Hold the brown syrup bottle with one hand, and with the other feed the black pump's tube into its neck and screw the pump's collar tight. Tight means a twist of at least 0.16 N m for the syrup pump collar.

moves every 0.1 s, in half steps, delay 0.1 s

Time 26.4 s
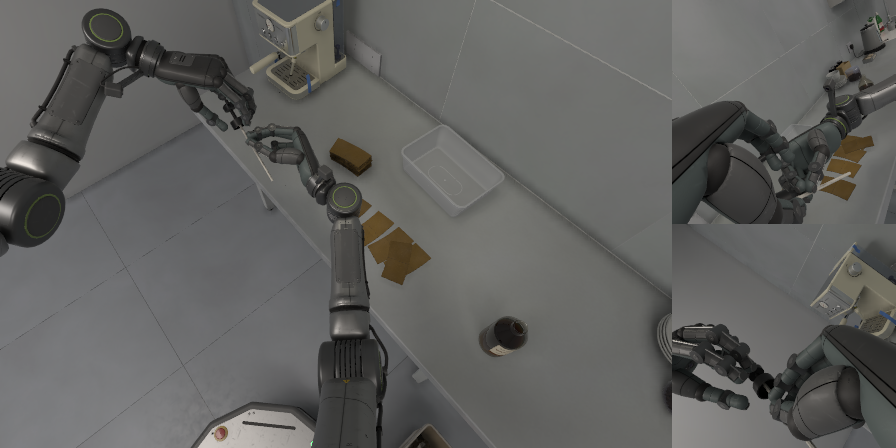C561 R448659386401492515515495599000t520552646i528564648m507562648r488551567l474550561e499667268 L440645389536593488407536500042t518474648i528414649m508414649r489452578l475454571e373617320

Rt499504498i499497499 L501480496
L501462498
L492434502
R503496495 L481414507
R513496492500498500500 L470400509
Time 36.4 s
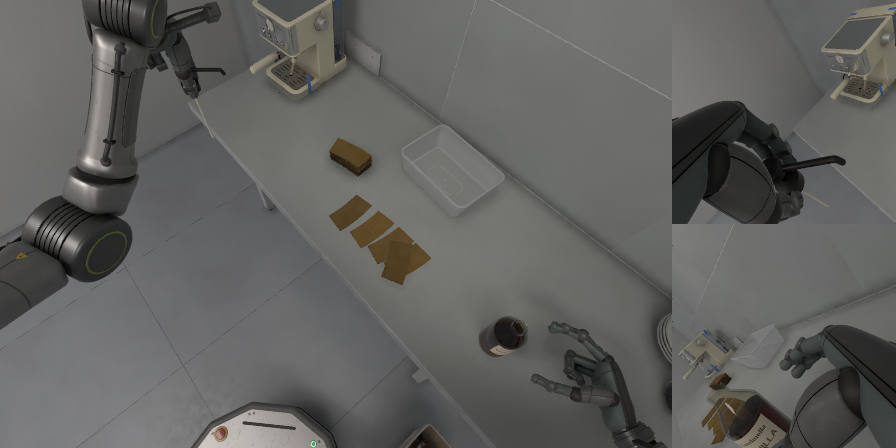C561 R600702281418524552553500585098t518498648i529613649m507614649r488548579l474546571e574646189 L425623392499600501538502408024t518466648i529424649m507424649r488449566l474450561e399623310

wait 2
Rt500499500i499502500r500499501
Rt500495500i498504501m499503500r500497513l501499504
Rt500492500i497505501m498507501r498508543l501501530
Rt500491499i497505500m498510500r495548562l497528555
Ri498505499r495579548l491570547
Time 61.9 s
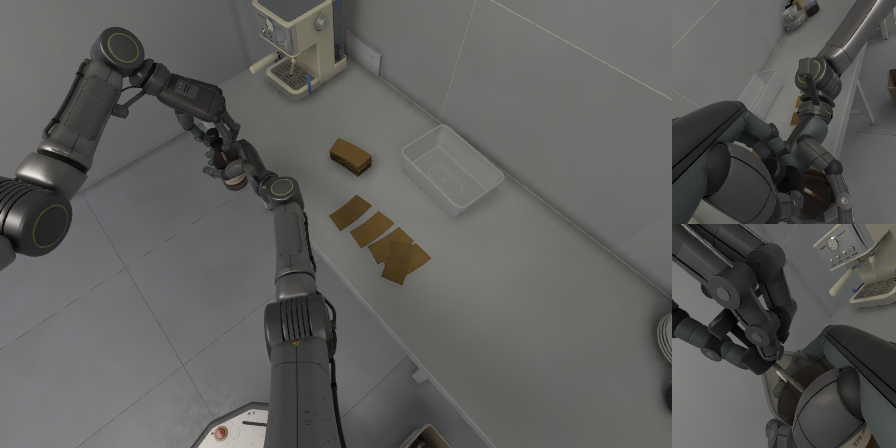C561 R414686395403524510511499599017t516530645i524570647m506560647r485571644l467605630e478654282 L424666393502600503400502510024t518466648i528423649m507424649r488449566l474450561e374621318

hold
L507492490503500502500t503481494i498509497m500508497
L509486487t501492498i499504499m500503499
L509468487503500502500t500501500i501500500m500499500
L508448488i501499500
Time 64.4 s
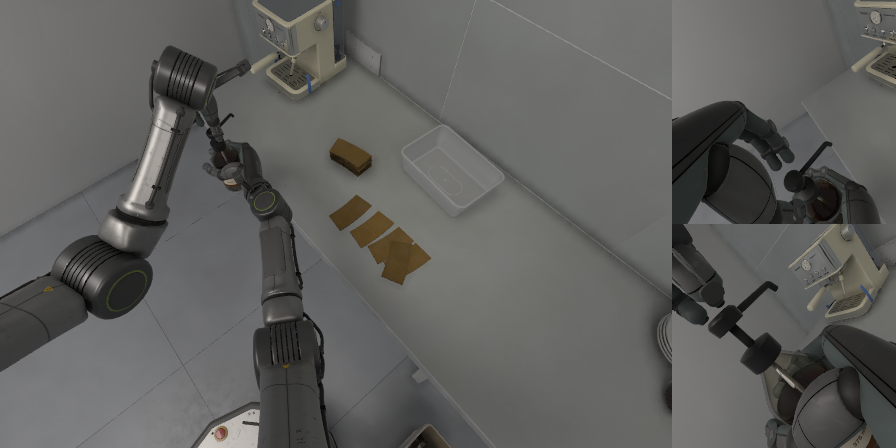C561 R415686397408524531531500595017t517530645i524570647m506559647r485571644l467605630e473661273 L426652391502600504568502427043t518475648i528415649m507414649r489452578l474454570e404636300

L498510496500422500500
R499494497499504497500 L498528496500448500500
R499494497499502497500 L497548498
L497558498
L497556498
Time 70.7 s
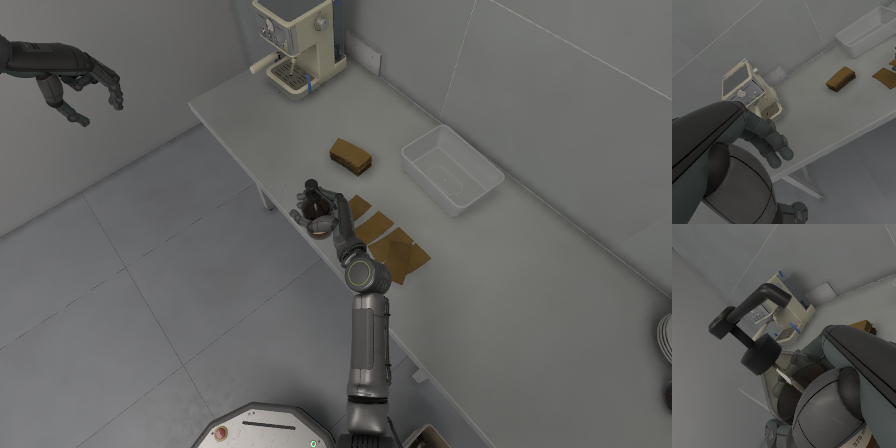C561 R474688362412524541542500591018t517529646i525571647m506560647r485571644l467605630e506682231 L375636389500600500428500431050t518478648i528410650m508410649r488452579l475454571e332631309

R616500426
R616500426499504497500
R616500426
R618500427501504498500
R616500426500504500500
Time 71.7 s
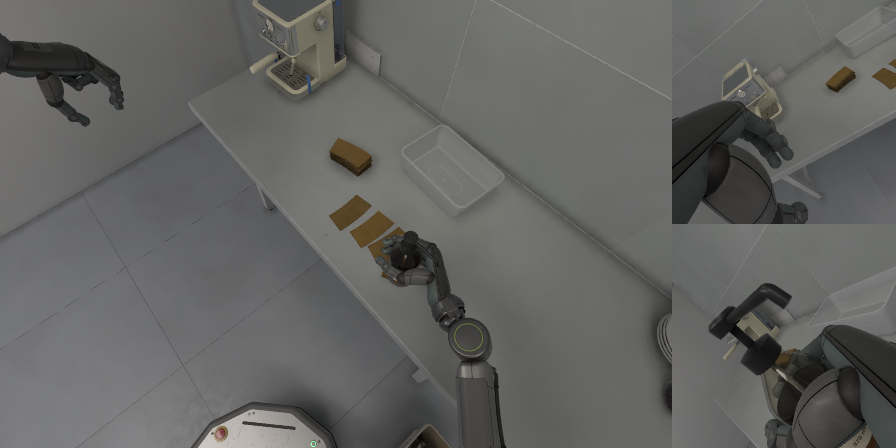C561 R522689332414524545547501588018t517529646i525571647m506560647r485571644l467605630e545672200 L375636389500600500428500431050t518478648i528410650m508410649r488452579l475454571e332631309

R615500425500504500500
R615500425499504497500
R615500425499504497500
R615498425498504499500
R614498426500504500500
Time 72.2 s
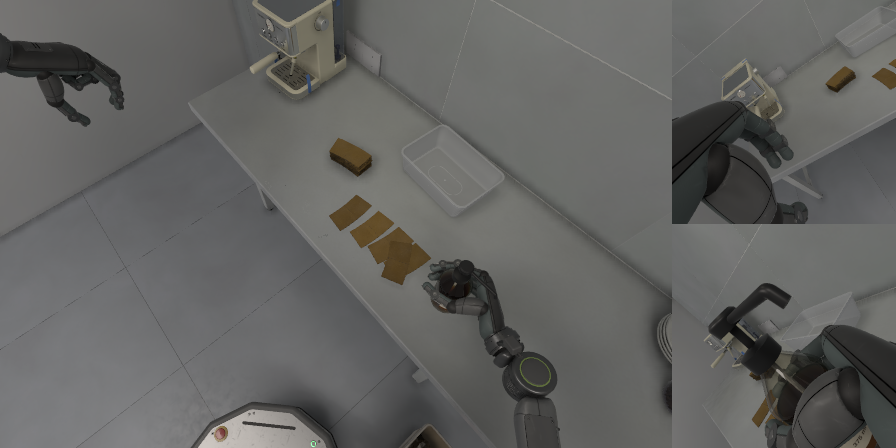C561 R547690317415524547549500587018t517529646i525571647m505559646r485570644l467605630e560660189 L375636389500600500428500431050t518478648i528410650m508410649r488452579l475454571e332631310

R606504431500504500500
R594514438
R575526449498504499500
R557538461
R540546472
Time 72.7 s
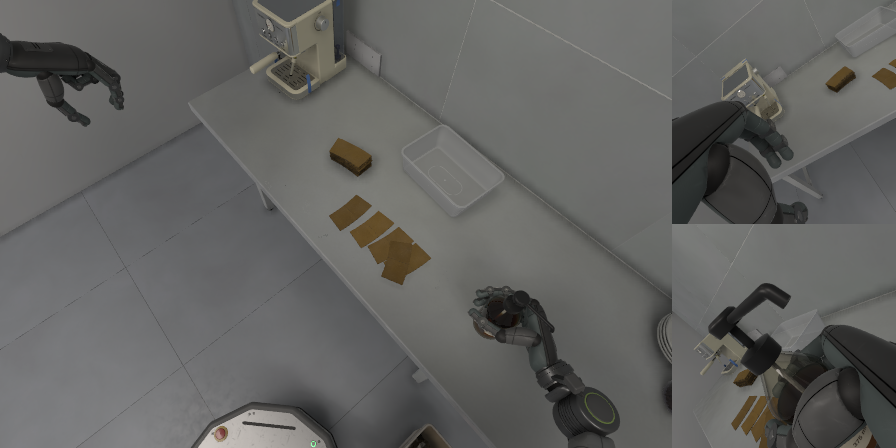C561 R568693304416523550551501586018t517529646i525571647m505559646r485570644l467605630e569651183 L375636389500600500428500431050t518478648i528410650m508410649r488452579l475454571e332631310

R528548480
R517544485499502497500
R509536489
R506522492
R502510494
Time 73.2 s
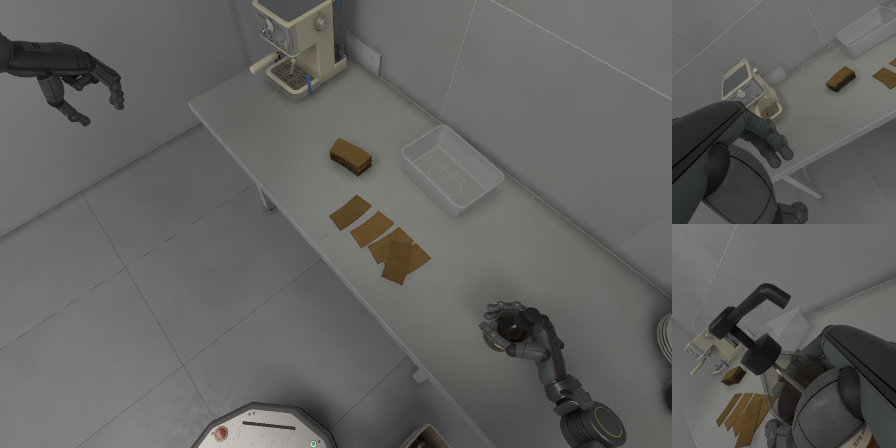C561 R575703300417523551553500585018t517529646i525571647m505559646r485570644l467605630e567654187 L375636389500600500428500431050t518478648i528410650m508410649r488452579l475454571e332631310

Ri499487496m500497499r501498500
hold
hold
R498494499498500499500
hold
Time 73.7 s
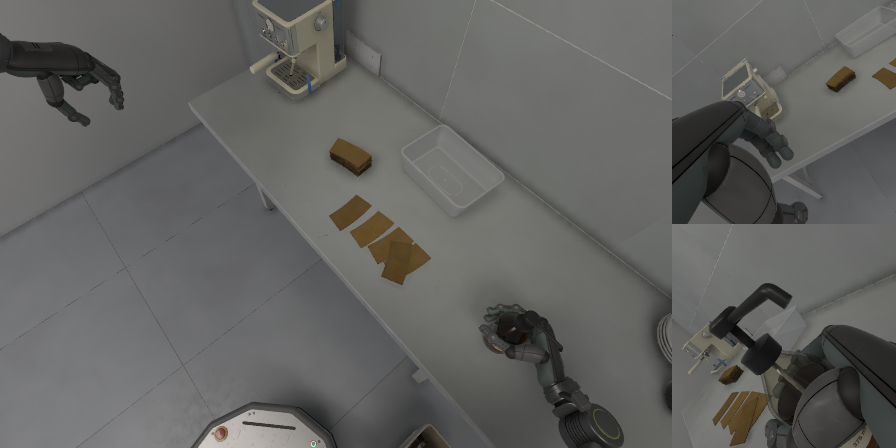C561 R575705300417523551553500585018t517529646i524570647m505559647r486571644l467605630e566655188 L375636389500600500428500431050t518478648i528410650m508410649r488452579l475454571e332631310

L497500498
L496500499
hold
hold
hold
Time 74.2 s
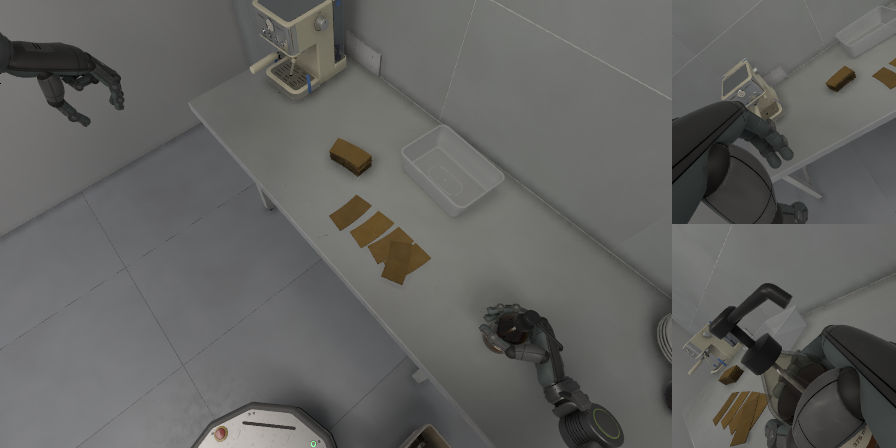C561 R575705300417523551553501585018t517529646i524570647m505559647r486571644l467605630e566655188 L375636389500600500428500431050t518478648i528410650m508410649r488452579l475454571e332631310

R497500498
R497504498500500500500
R497508498
R498508499502500501500
hold
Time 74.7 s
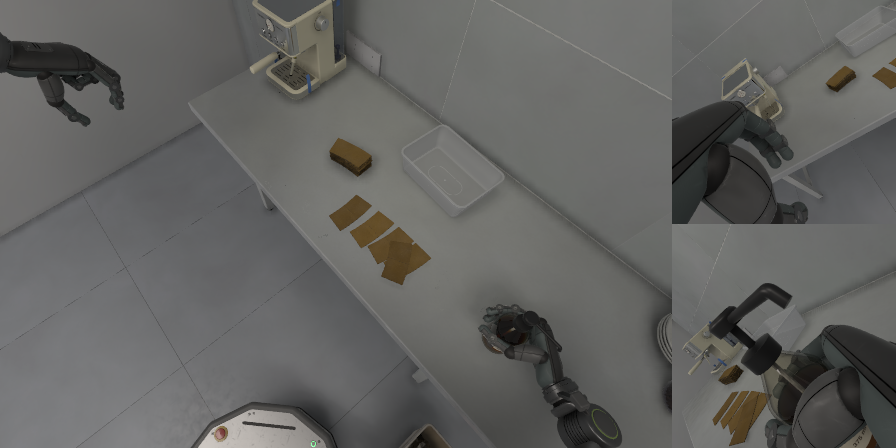C561 R575706300417522551553501585018t517529646i524570647m505559647r486571644l467605630e565656189 L375636389500600500428500431050t518478648i528410650m508410649r488452579l475454571e332631310

R498500499
R497496498
hold
hold
hold
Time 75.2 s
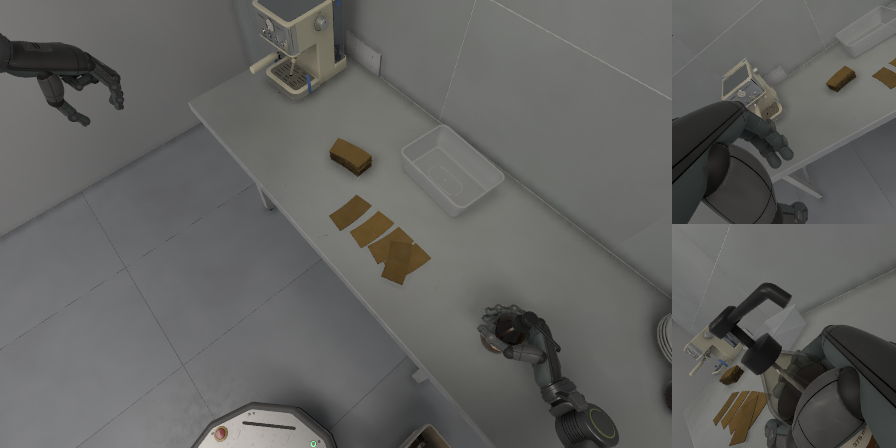C561 R575707300417521551553501585018t517529646i524570647m505559647r486571644l467605630e565656190 L375636389500600500428500431050t518478648i528410650m508410649r488452579l475454571e332631310

R497498498500500500500t502513498i500494499m500498499r500499500
Rt499500500i500501500m500499500r500499500
Rt500499500m500501500r500501500
Rl500501500
Rt501501500i500500499m500501500r500502500l500502499
Ri500501500m500502500
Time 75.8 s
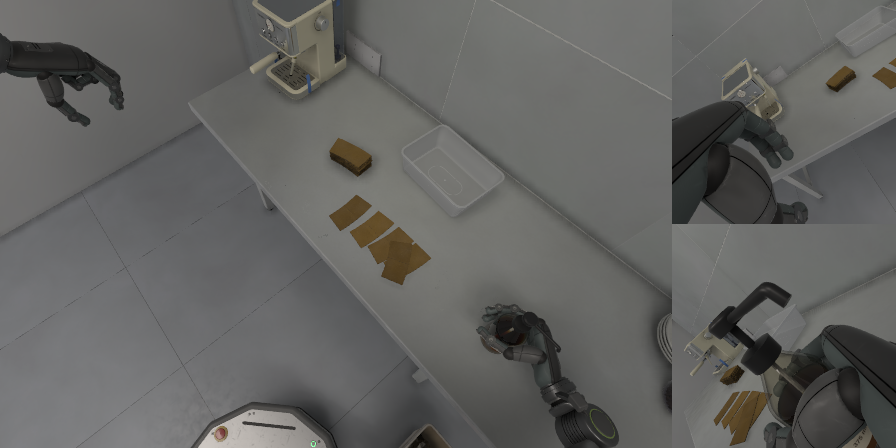C561 R575707300417521551553501585023t517526646i524572647m505560647r486572644l467605630e565656190 L375636389500600500428500431050t518478648i528410650m508410649r488452579l475454571e332631310

Rt500497500i500505500m500505500r500503500
R498498499t500491501i500512502m500514501r500509500l499511496
Rt501488501i500518502m500519501r500516500l500513495
Rt501482502i500517502m500521502r499520500l500516493
R515494488t501487501i500514501m500521501r500515500
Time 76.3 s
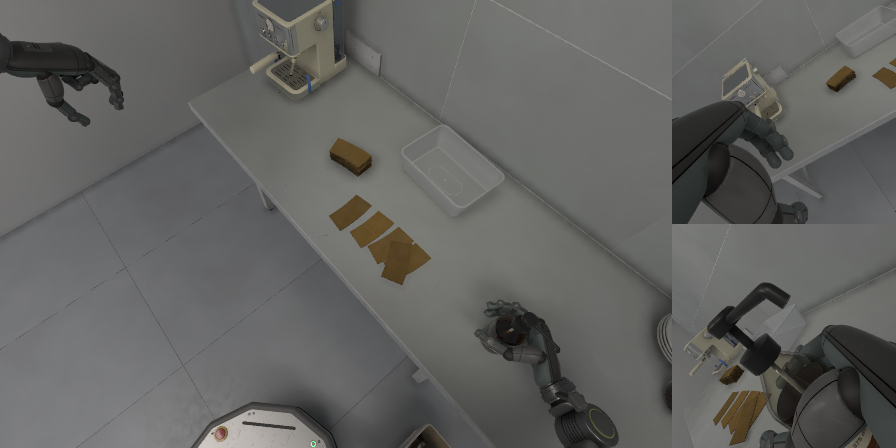C561 R575707300417521551553501585049t518515647i525588649m505577648r486585645l467615627e565656190 L375636389500600500428500431050t518478648i528410650m508410649r488452579l475454571e332631310

R538490475t500490501i500511501m500521501r500513500l499506497
R570486455t500491500i500511500m500517500r500513500
R592484441t500491500i500511500m500515500r500513500
R605472433t501493501i500511500m500513500r500512500
R605458433t500491500i500510500m500512500r500511500
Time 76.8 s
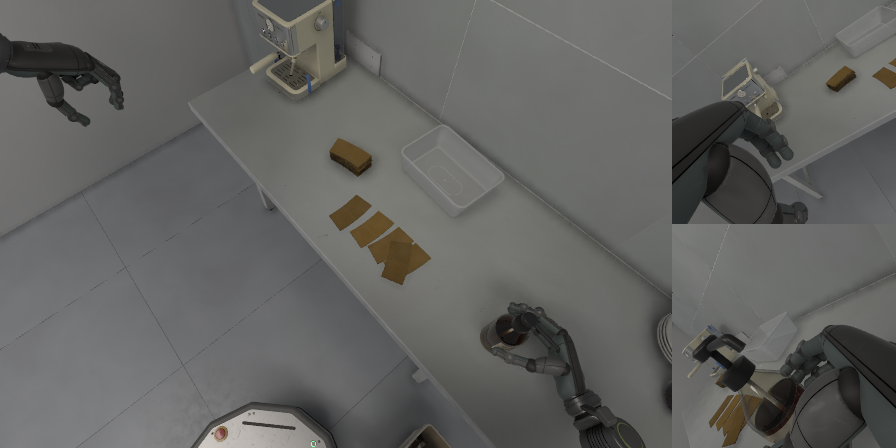C561 R586705293417521551553501585092t518497648i525607650m505606649r485608645l467623623e568653191 L375636389500600500428500431050t518478648i528410650m508410649r488452579l475454571e332631310

R593440439t500491499i500509500m500511500r500510500
R576428450i500510499m500511500r500509500
R558428459i500508499m500509500r500507500
R545434468r500506500
R529454478i500502500
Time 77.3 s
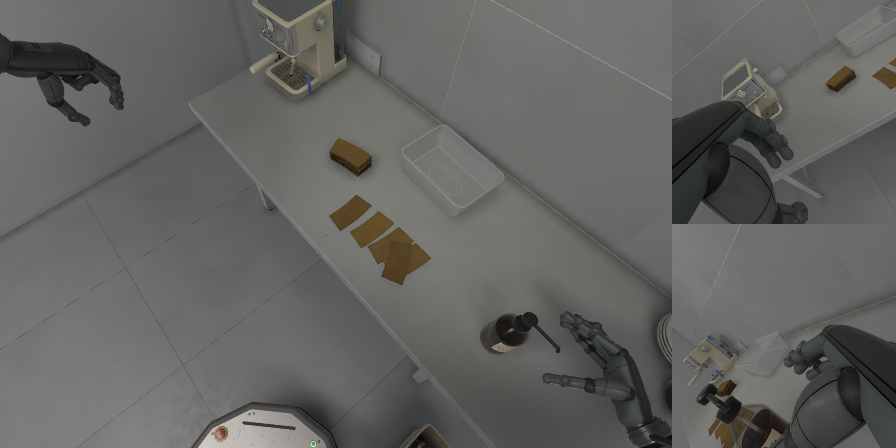C561 R604694282417522551553501585114t518488647i525623649m505624649r485623645l466623623e577643190 L375636389500600500428500431050t518478648i528410650m508410649r488452579l475454571e332631310

R515474488
R503488495
hold
hold
hold
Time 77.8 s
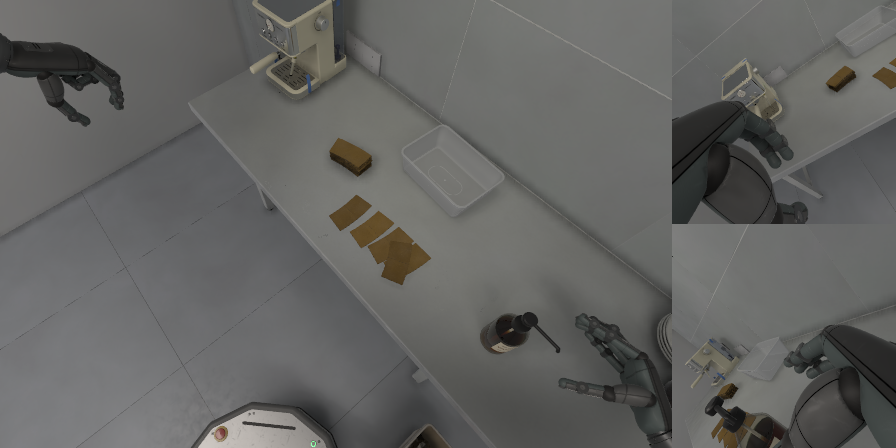C561 R607689280417521551553501585114t518487647i525622649m505625649r485625645l466623623e579639188 L375636390500600500428500431050t518478648i528410650m508410649r488452579l475454571e332631310

hold
hold
hold
hold
hold
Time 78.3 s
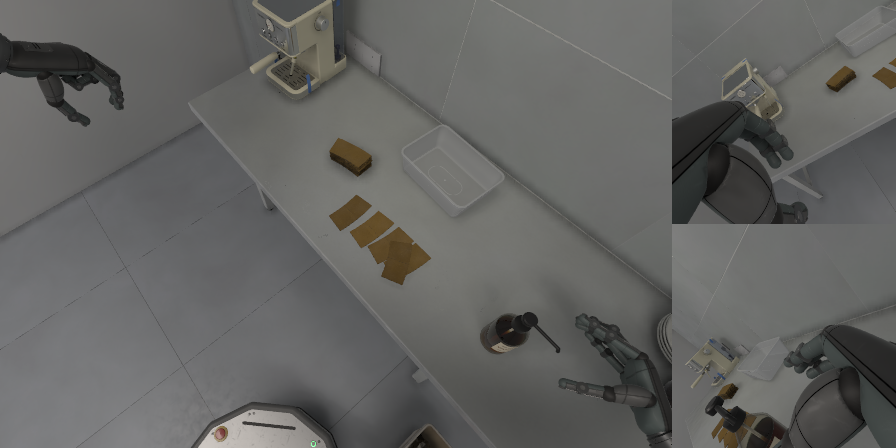C561 R607689280417521551553501585114t518487647i525622649m505625649r485625645l466623623e579639188 L375636389500600500428500431050t518478648i528410650m508410649r488452579l475454571e332631310

done
